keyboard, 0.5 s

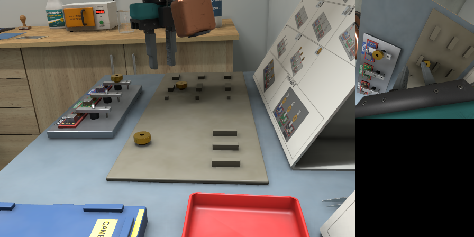R -41 161 705, 0 100 0, 85 0 53, 33. Camera 230, -2 38 92, 100 5 0

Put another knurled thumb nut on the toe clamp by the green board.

> d27 f25 w2 q30
